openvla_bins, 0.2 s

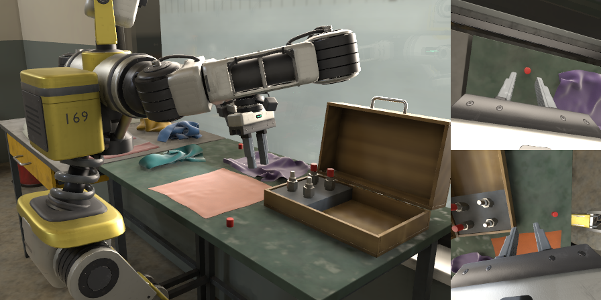R 78 27 1016, 16 98 13, -73 20 -66, 32. L 40 -72 1584, 25 85 46, 62 22 -76, 40. Base. Camera 1207, -1 -96 -28

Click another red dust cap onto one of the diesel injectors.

120 135 123 127 152 133 74 128 128 128 128 128 128 92 128 128 128
